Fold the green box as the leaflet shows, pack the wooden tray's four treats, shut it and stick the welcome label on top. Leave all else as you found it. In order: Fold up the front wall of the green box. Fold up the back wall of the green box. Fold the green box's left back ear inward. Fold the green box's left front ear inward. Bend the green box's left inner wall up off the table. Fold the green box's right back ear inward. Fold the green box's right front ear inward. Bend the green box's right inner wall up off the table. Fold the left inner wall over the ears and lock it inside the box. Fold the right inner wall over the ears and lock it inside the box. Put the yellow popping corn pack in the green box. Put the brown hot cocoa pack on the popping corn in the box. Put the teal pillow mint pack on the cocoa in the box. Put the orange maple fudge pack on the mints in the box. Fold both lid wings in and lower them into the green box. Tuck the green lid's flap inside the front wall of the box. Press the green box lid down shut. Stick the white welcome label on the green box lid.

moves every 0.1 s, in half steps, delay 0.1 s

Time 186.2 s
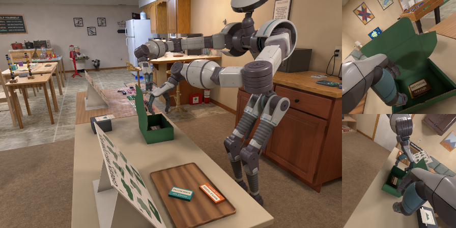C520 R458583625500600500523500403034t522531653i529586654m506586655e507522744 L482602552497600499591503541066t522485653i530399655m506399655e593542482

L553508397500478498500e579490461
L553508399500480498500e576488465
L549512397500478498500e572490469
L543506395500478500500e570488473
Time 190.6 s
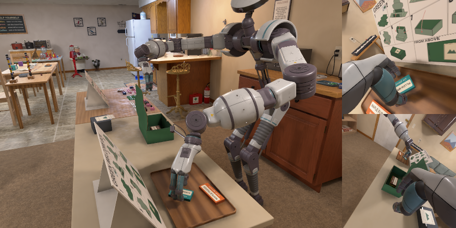C520 R458583625500600500523500403034t522531653i529586654m506586655e507522743 L504635425499600498536502593066t522485653i530399655m506399655e622544471

hold
L500506500
L502506500
Lt501498501i500502500m500502500
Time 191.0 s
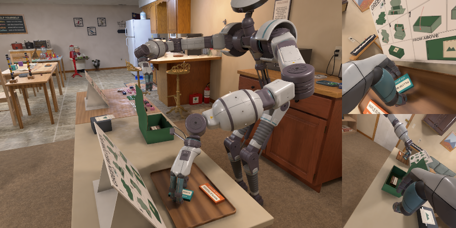C520 R458583625500600500523500403034t522531653i529586654m506586655e507522743 L504636425499600499537502593065t521485653i530399655m506399655e622544471

Lt500495501i500505500m500505500
Lt500495500m500505500
Li500505500m499505500
Lt501495500i500506500m499505500
Li500506500m500505500
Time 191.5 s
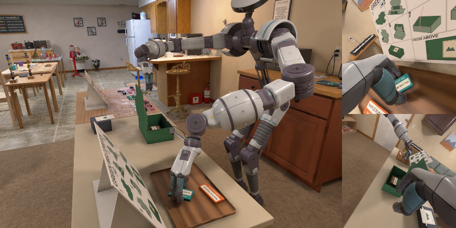C520 R458583625500600500523500403034t522531653i529586654m506586655e507522744 L504636426499600499537501593058t521483653i530405655m506405655e622544471

Li500506500m500505500
Lt501494500i500506500m500505500
Li500506500m500505500
Lt501493500i500506500m500505500
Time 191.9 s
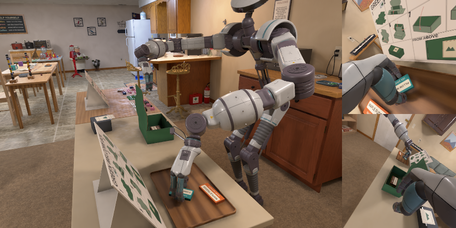C520 R458583625500600500523500403034t522531653i529586654m506586655e507522743 L504636426499600499537501593050t521482654i530413655m506412655e622544471

Lt500498500i500501500m500505500
Lt500497499i500503499m500501499
Lt501493499i500505499m500501499
Lt501490499i500506499
Li500505499
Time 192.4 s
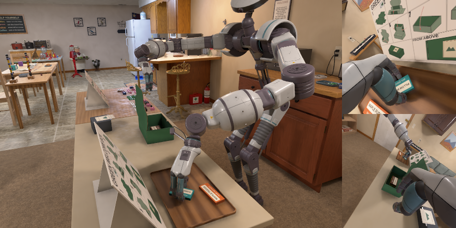C520 R458583625500600500523500403034t522531653i529586654m506586655e507522743 L504636426499600499537501593047t521482653i530416655m506415654e622544471

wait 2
L502496498
L500480500
L496446510
L494412524
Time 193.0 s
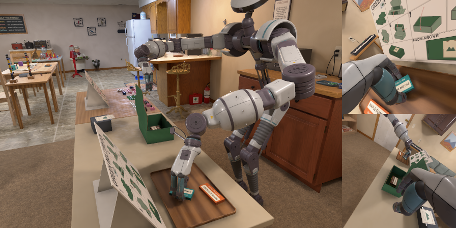C520 R458583624500600500523500403034t522531653i529586654m506586655e507522743 L504634426499600498536502593046t521481653i530416655m506414654e623543471

L492394538e518458486
L493400550500504500500e516460486
L489424572500510500500e514470490
L491452590500514498500e514482494
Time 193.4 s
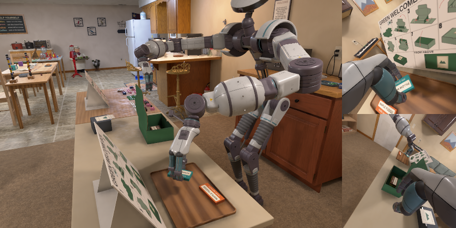C520 R458583625500600500523500403034t522531653i529586654m506586655e507522744 L502614434498600497538503592046t521481653i530416655m506414654e627535468

L489474604502518498500e508492498
L491486610502518498500e506496498
L491492612502520498500e502500500
L491496612502520500500e498502500
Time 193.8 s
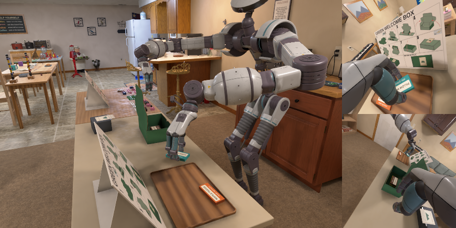C520 R458583625500600500523500403034t522531653i529586654m506586655e507522743 L501609455499600498549503587046t521481653i530416655m506414654e628534468

L491494612502520500500e494502502
L493496612502520498500e490504502
L489492612500522500500e484506504
L491494612500520500500e480508506
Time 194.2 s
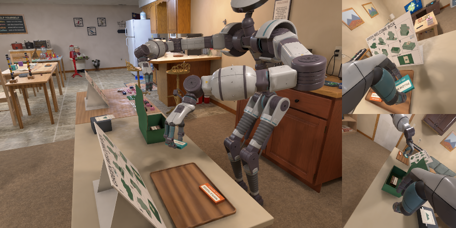C520 R458583625500600500523500403034t522531653i529586654m506586655e507522743 L499607477498600498561503579046t521481653i530416655m506414654e626535468

L491494612502520498500e476508506
L491492610502520498500e472506508
L491494610502520498500e468508510
L489490612500520500500e464508512
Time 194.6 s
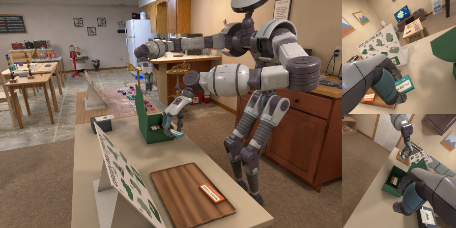C520 R458583625500600500523500403034t522531653i529586654m506586655e507522743 L498606500498600498571502570046t521481653i530416655m506414654e621537470

L487494610500520500500e458510513
L481496610500522500500e450512515
L469494608502522500500e440512521
L461496603502520498500e432514527
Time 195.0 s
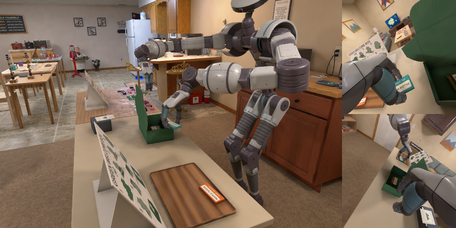C520 R458583625500600500523500403034t522531653i529586654m506586655e507522743 L495605522498600498581503559046t521481653i530416655m506414654e611539473

L453494601502520500500e426512533
L449498599500520500500e424510535
L447498597500520500500e423510539
L447496597500520500500e425510541
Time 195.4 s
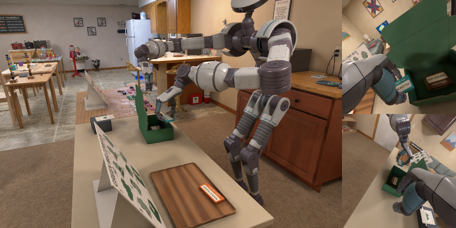C520 R458583625500600500523500403034t522531653i529586654m506586655e507522743 L486604543498600499588502547046t521481653i530416655m506414654e595541481

L447496597502520500500e425508545
L447504593500520500500e429510545
L447530567500516502500e445520543
L455564539500510502500e466534538
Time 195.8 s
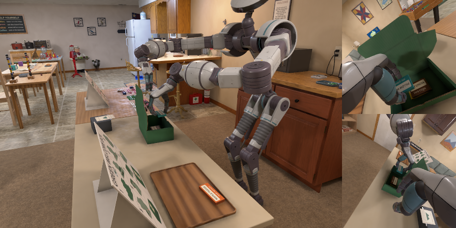C520 R458583625500600500523500403034t522531653i529586654m506586655e507522743 L475604562498600499594502534046t521481653i530416655m506414654e581544490

L474592514e488544526
L492600502e500548518
L502588496e508542510
L502566496
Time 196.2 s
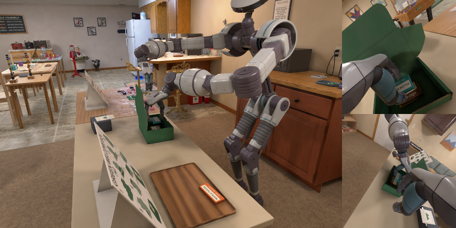C520 R458583625500600500523500403034t522531653i529586654m506586655e507522743 L470622566498600499595502531046t521481653i530416655m506414654e580552495

L500542500
L502530500
hold
L500504498
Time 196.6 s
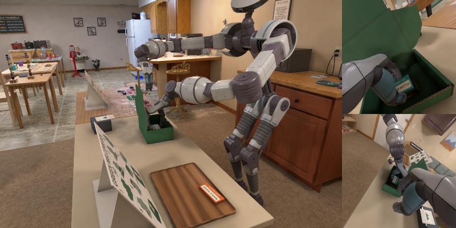C520 R458583625500600500523500403034t522531653i529586654m506586655e507522744 L470630566498600499595502531046t521481653i530416655m506414654e580556496

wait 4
Lt500494500i500504499
Lt500498500i500501500m500501500
Lt500501500i500499500m500499500
hold
Lt500501500i500499500m500499500
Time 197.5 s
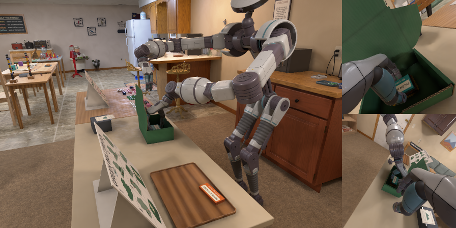C520 R458583625500600500523500403034t522531653i529586654m506586655e507522743 L470630566498600499595502531048t521483653i530414655m506413654e580556496

Lt500501500i500499500m500498500
Lt500503500i500497500m500497500
Lt500505500i500493500m500492500
Lt500503500i500490500m500492500
Lt501500500m500494500
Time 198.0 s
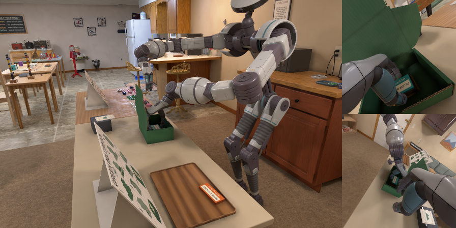C520 R458583625500600500523500403034t522531653i529586654m506586655e507522743 L470630565498600499595502531060t521487653i530407655m506406655e580556496

L500492500t501497500
L500456500t500496500
L500414500e494456484
L506388502t500497500e494442480
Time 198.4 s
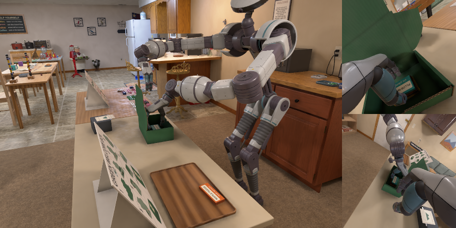C520 R458583625500600500523500403034t522531653i529586654m506586655e507522744 L470622565497600499595503532059t521483653i530403655m505403655e580552494

L514390502e498444478
L528408480e518454470
L539432451500498498500m500499500e543462459
L543464421e565472451
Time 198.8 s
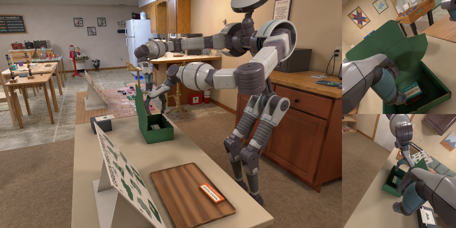C520 R458583625500600500523500403034t522531653i529586654m506586655e507522744 L475603562497600499595503532058t521482653i530403655m506403655e584542488

L543490403500496498500e577480449
L545504395500496498500e585486449
L543504395502496500500e587484453
L543504395500496500500e587484457
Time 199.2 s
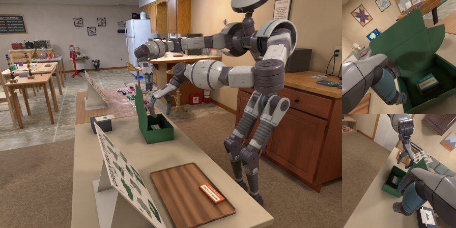C520 R458583624500600500523500403034t522531653i529586654m506586655e507522743 L484602541498600499594502534058t521481653i530403655m505402655e600539477

L543504395500496500500e584482463
L543504397e584482467
L543504395500496500500e582482471
L543504395500496500500e580482475
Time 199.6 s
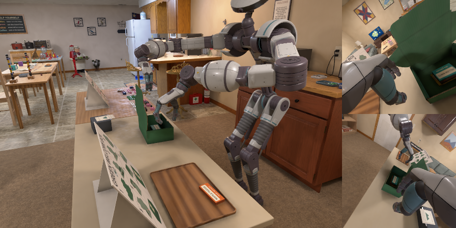C520 R458583625500600500523500403034t522531653i529586654m506586655e507522744 L492603520497600499593503536058t521481653i530403655m505402655e617535470

L543504395500496498500e578482479
L543502395500496500500e574480483
L543502397500496500500e574478485
L545506397500496500500e570482489
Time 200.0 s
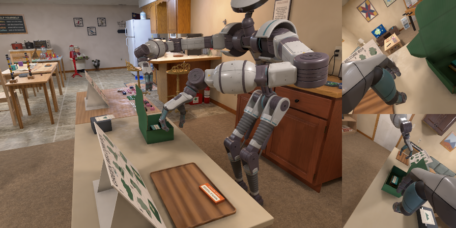C520 R458583625500600500523500403034t522531653i529586654m506586655e507522744 L501604499498600499592502539058t521481653i530403655m505402655e633531466

L543502395500496500500e566482491
L543506395500496500500e562482493
L543504397500496500500
L543502397500496500500
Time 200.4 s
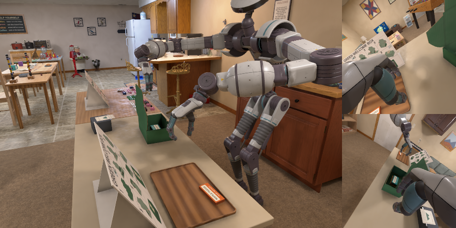C520 R458583625500600500523500403034t522531653i529586654m506586655e507522744 L509604477498600499591502541058t521481653i530403655m505402655e645528465

L545504397500496500500
L545504397500496500500
L543502395500496500500
L541502397500496500500e534484500
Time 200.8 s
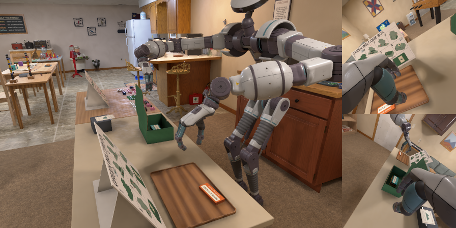C520 R458583625500600500523500403034t522531653i529586654m506586655e507522744 L518605456498600500590502543058t521481653i530403655m505402655e655526464

L543504397498496500500e528482500
L543508397498496500500
L545516397
L541532403500498500500
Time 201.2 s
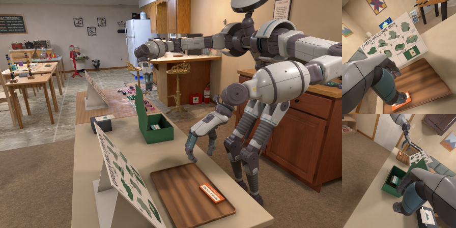C520 R458583625500600500523500403034t522531653i529586654m506586655e507522744 L526607435498600499589502545058t521481653i530403655m505402655e660523465

L537548408500498500500
L533566416
L531570428
L519550456
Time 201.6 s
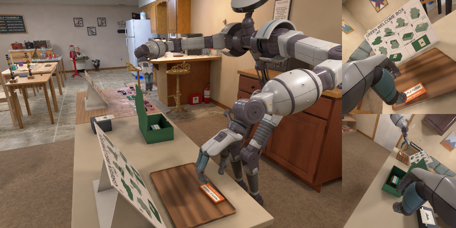C520 R458583625500600500523500403034t522531653i529586654m506586655e507522744 L533618418498600500589502546058t521481653i530403655m505402655e659527465

hold
L500500500
hold
hold
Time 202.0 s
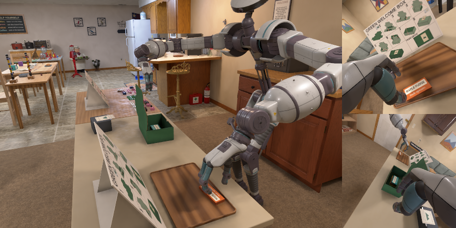C520 R458583625500600500523500403034t522531653i529586654m506586655e507522743 L534621416498600499589502546058t521481653i530403655m505402655e659528465

hold
L484518528
L471536552e482508500
L473552550
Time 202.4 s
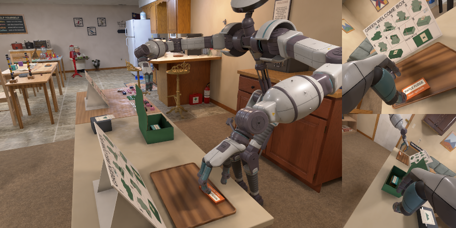C520 R458583624500600500523500403034t522531653i529586654m506586655e507522743 L531624421498600499589502546058t521481653i530403655m505402655e657529465

L486550524
L496544508
L498532500
L492516494
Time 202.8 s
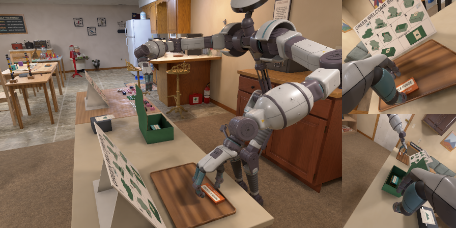C520 R458583625500600500523500403034t522531653i529586654m506586655e507522744 L530633424498600499589502546058t521481653i530403655m505402655e654532465

L484506494
L480500492
L482500490
L488496494
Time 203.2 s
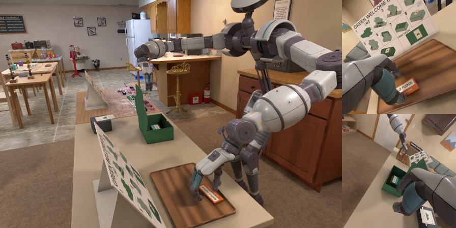C520 R458583625500600500523500403034t522531653i529586654m506586655e507522744 L526634422498600499589502546058t521482653i530403655m505402655e650533465

L494490496t500501500
L500490498
hold
Lt500500499
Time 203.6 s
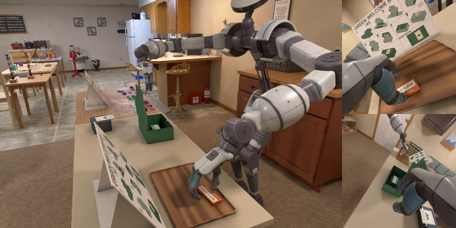C520 R458583625500600500523500403034t522531653i529586654m506586655e507522743 L526632422498600499589502546059t521482653i530403655m505402655e650533465

Lt500499500
hold
L506502504
L518504510
L522508512t500501500
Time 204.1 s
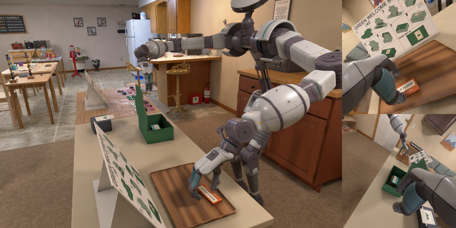C520 R458583625500600500523500403034t522531653i529586654m506586655e507522744 L527633423498600499589502546058t521481653i530403655m505402655e651533465

L514512506
L504514502
L498514500
L498512500
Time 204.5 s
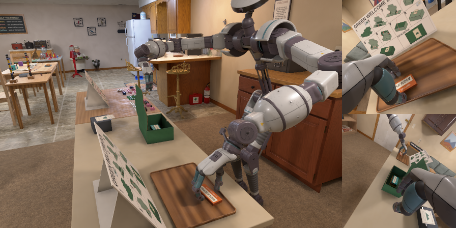C520 R458583625500600500523500403034t522531653i529586654m506586655e507522744 L529635424498600499589502546059t521482653i530403655m505402655e652533465

L500512498
L502510500
hold
hold
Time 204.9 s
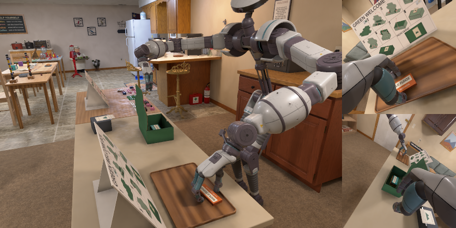C520 R458583625500600500523500403034t522531653i529586654m506586655e507522744 L529636424498600499589502546058t521481653i530403655m505402655e652534466

Lt500497500i500505500m500504500
Lt500495500i500506500m500505500
Li500506499m500505500
Li500507499m500505500
Lt500495500i500506500m500505500
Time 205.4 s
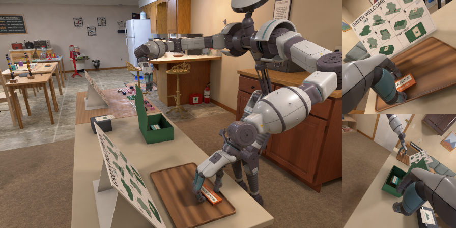C520 R458583625500600500523500403034t522531653i529586654m506586655e507522743 L529636424499600500589501546051t522480653i530409655m506408655e652534466

Lm500505500
Lt500495500i500504500m500505500
Lt500494500i500506500m500505500
Lt500493500m500505500
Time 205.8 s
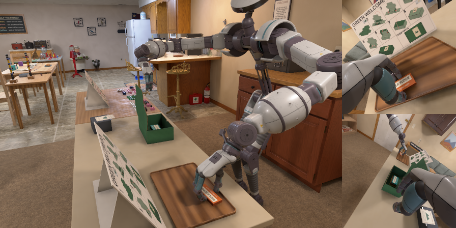C520 R458583625500600500523500403034t522531653i529586654m506586655e507522743 L529636424499600500589501546044t521479654i530416655m506414655e652534466

Lt500493500i500505500m500505500
Lt500498500i500500499m500505500
Lt500495499i500502499m500500499
Lt500491499i500504499m500500499
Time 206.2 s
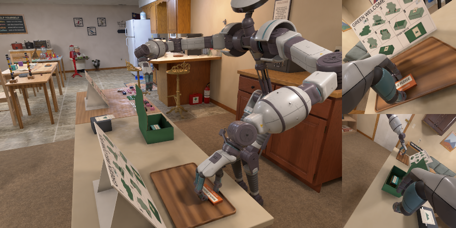C520 R458583625500600500523500403034t522531653i529586654m506586655e507522744 L529636424499600500589501546039t521478654i530418655m506419655e652534466

Lt500490498i500505499m500501499
hold
Lt501491499
hold
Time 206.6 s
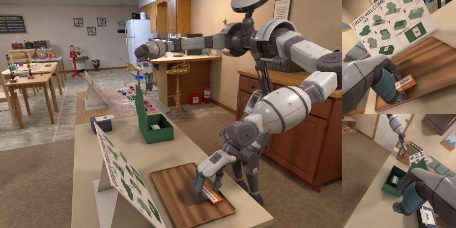C520 R458583625500600500523500403034t522531653i529586654m506586655e507522743 L529636424499600500589502546038t521477653i530419654m506418654e652534466

hold
L498498498
L498482502
L494444512e516474496
L490408526e526464496
L484392538e524462496
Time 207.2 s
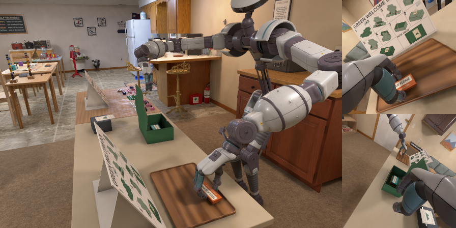C520 R458583624500600500523500403034t522531653i529586654m506586655e507522743 L528629425498600499589502546037t521476653i530419654m505418654e655530465

L479400552e516468496
L471428572
L461454589500502500500
L457478601500504500500
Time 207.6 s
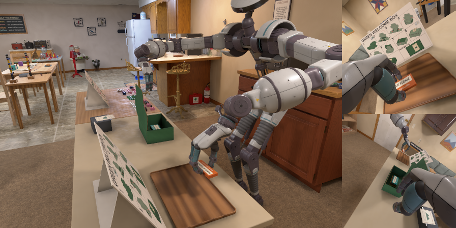C520 R458583625500600500523500403034t522531653i529586654m506586655e507522744 L524612437498600499589502546037t521476653i530419654m505418654e657525465

L455488605502504500500
L455494609502504500500
L455494609500504500500e460508499
L455494607500506498500e454510501
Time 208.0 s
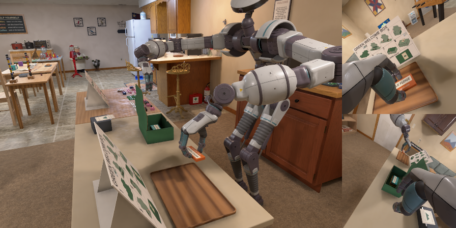C520 R458583625500600500523500403034t522531653i529586654m506586655e507522744 L515609458497600499590503544037t521476653i530419654m505418654e651528465

L455494607e450510501
L455496607502504500500e448514503
L457496605500504500500e444518505
L455492605500504500500e440518507
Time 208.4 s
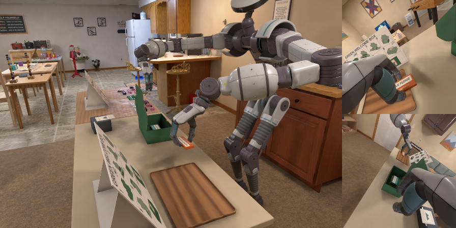C520 R458583625500600500523500403034t522531653i529586654m506586655e507522743 L506608480498600499591502541037t521476653i530419654m505418654e640530465

L457494607500504500500e436518509
L457496607500504500500e432518511
L455494607500504500500e428518515
L455494609502504500500e424518519
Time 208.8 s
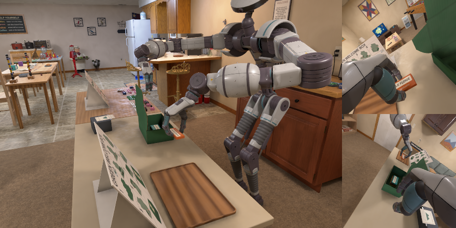C520 R458583625500600500523500403034t522531653i529586654m506586655e507522743 L498607502498600499592502539037t521476653i530419654m505418654e627534468

L455492607500504500500e422518521
L457496607500504500500e420520525
L457496607500504500500e418520529
L455492607500504500500e418516533
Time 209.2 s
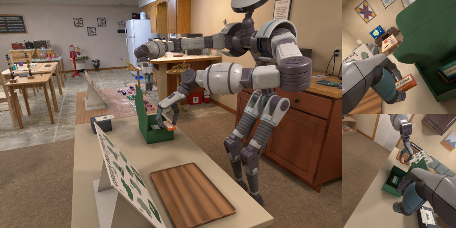C520 R458583625500600500523500403034t522531653i529586654m506586655e507522743 L489606524498600499593502536037t521476653i530419654m505418654e611538473

L457494607500504500500e416516537
L457494607500504500500e415516541
L457494607500504500500e415516547
L455492607500504500500e415512551
